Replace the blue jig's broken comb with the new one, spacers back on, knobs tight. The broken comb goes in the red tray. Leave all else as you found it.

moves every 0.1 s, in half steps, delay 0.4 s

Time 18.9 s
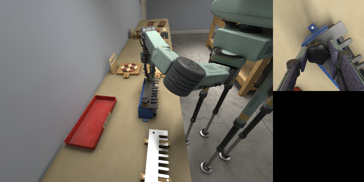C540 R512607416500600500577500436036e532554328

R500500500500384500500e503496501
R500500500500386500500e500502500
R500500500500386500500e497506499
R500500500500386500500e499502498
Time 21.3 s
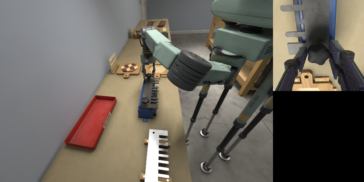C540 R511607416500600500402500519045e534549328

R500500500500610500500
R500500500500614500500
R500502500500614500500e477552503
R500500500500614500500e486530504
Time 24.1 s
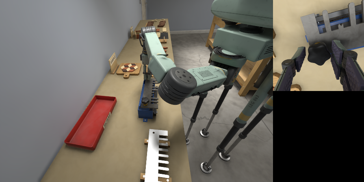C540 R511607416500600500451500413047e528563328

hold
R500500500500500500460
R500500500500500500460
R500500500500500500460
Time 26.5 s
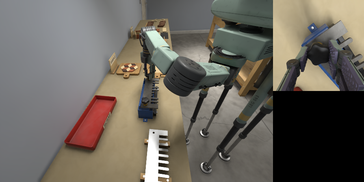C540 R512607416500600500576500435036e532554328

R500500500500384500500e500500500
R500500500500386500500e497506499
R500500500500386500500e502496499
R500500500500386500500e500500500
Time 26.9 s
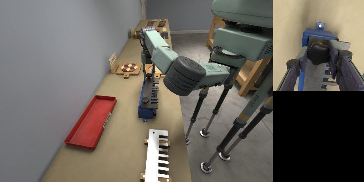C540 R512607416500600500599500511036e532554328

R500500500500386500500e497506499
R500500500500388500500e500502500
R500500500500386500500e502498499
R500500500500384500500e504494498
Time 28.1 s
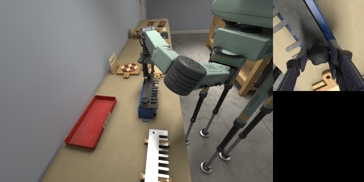C540 R511607416500600500418500558036e532553328

hold
R500500500500500500511
hold
hold
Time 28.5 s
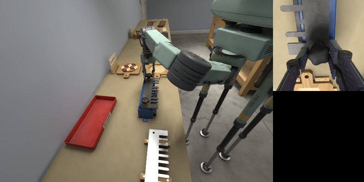C540 R511607416500600500402500520036e534549328

hold
R500500500500524500500
R500500500500568500500e482536499
R500500500500600500500
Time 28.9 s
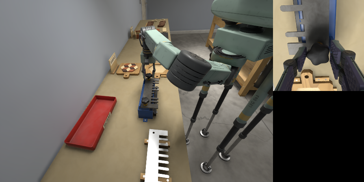C540 R511607416500600500402500520046e534549328

R500502500500612500500
R500500500500616500500e475554502
R501500502500614500500
R500500500500614500500e492518501
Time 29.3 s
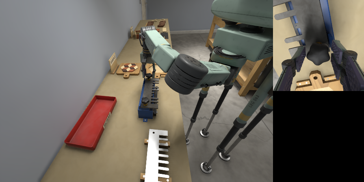C540 R512607416500600500412500548047e533552328

R500500500500616500500e498504501
R500500500501614502500e505490498
R500500500500612500500
R500500500500616500500e502494499
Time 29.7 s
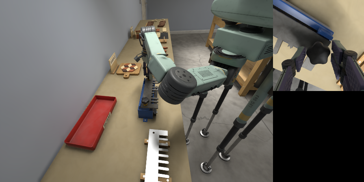C540 R511607416500600500473500596047e528563328

R500500500500616500500e498504501
R500500500500616500500e504490498
R500502500500616500500e498504501
R500500500500616500500e504492498
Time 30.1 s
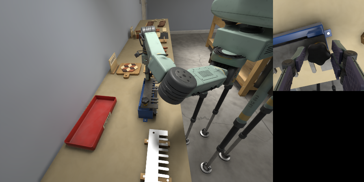C540 R512607416500600500551500586047e528563328

R500500500500616500500e499504498
R500500500500614500500e502496499
R500500500500614500500e498506501
R500500500500614500500e504494498
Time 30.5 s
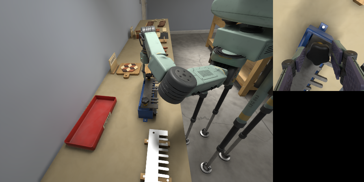C540 R511607416500600500598500522047e528562329

R500500500500612500500
R500500500500614500500e500500500
R500500500500614500500e498504501
R500500500500616500500e504492498
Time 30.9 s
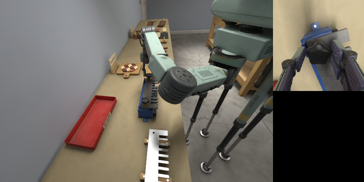C540 R512607416500600500583500445047e528563329

R500500500500614500500e498504501
R500500500500614500500e502494499
R500500500500616500500e498504501
R500500500500616500500
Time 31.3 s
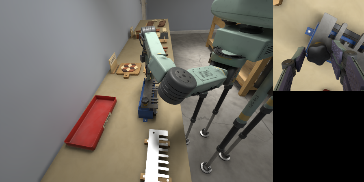C540 R511607416500600500517500402047e528563329

R500500500500616500500
R498500501500590500500
R500500500500548500500
hold
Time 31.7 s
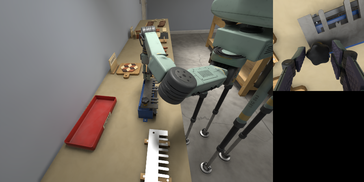C540 R512607416500600500441500419047e528563328

hold
R500502500500498500460
R500500500500500500460
R500500500500500500460
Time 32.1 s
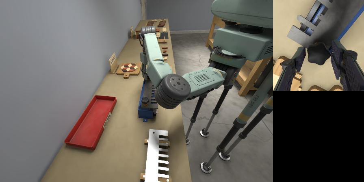C540 R511607416500600500409500459047e525570330

R500500500500500500460
R500500500500500500463
hold
hold
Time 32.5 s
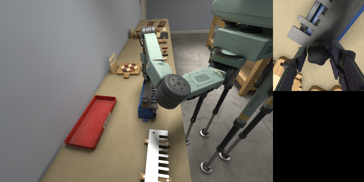C540 R511607416500600500409500459040e525570329

hold
hold
hold
R500500500500454500500
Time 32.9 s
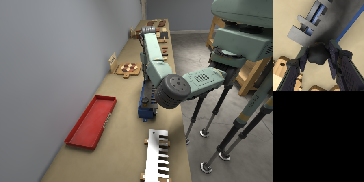C540 R511607416500600500409500459036e525570330

R500500500500410500500
R500500500500386500500e521448493
R500500500500386500500
R500500500500384500500
R500500500500386500500
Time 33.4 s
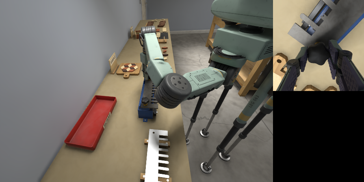C540 R511607416500600500419500441036e526569329

R500500500500386500500
R500500500500386500500e509480500
R500500500500386500500e496504502
R500500500500384500500e498502501
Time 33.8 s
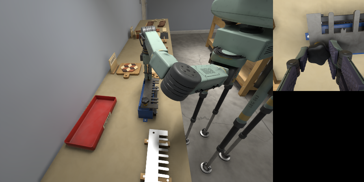C540 R512607416500600500487500401036e530559328

R500500500500384500500e500500500
R500500500500386500500e502496499
R500500500500384500500e496508500
R500500500500386500500e502496499
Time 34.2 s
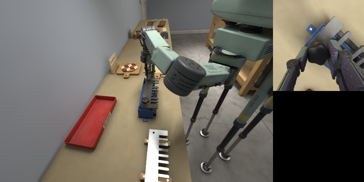C540 R512607416500600500562500422036e532554328

R500500500500386500500e500502500
R500500500500384500500e502498499
R500500500500386500500e497506499
R500500500500386500500e502496499
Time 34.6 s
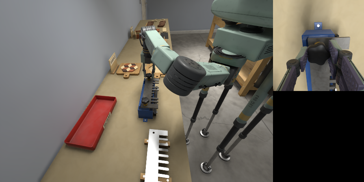C540 R512607416500600500600500491036e532554328

R500500500500386500500e501500497
R500500500500386500500e499504498
R500500500500386500500e500500500
R500500500500386500500e502498499
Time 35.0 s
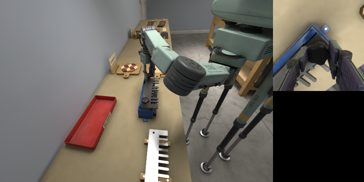C540 R511607416500600500575500566036e532554328

R500500500500384500500e504494498
R500500500500384500500e497506499
R500500500500384500500e497504499
R500500500500384500500e496508500
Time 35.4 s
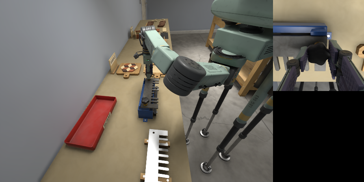C540 R511607416500600500505500600036e532554328

R500500500500386500500
R500500500500390500500e516468502
R500500500500430500500
R500500500500472500500
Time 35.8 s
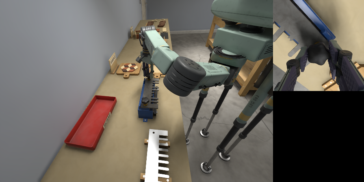C540 R511607416500600500432500573036e532554328

hold
hold
R500500500500500500511
hold
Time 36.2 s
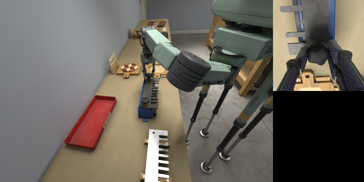C540 R511607416500600500402500520036e534550328

hold
hold
R500500500500508500500
R500500500500542500500
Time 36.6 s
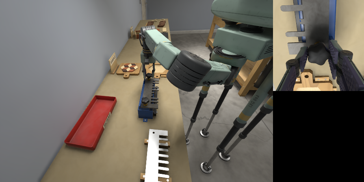C540 R511607416500600500402500519040e534549328

R500500500500582500500
R500500500500604500500e476550500
R500500500500610500500
R500500500500610500500
